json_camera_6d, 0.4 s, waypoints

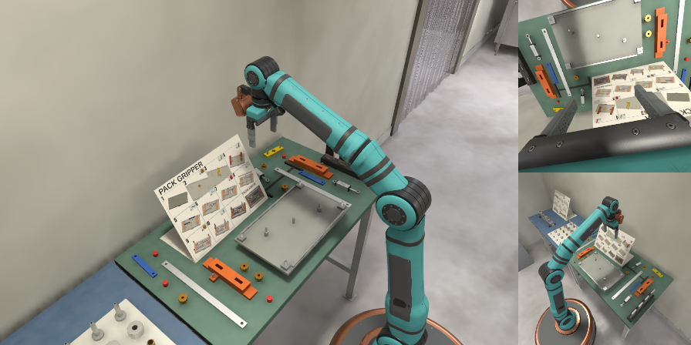R 14 -123 1324, 2 77 63, -62 51 -60, 103. Base. Camera 1130, -2 -77 -63
{"arm": {"position": [0.014, -0.123, 1.324], "rotation": [0.785, 0.379, -0.491, -0.620, 0.506, -0.600], "gripper": 0.103}, "base": [0.000, 0.000, 0.000]}

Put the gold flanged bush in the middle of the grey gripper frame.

{"arm": {"position": [0.014, -0.167, 1.409], "rotation": [0.963, 0.154, -0.223, -0.269, 0.612, -0.743], "gripper": 0.082}, "base": [0.000, 0.000, 0.000]}
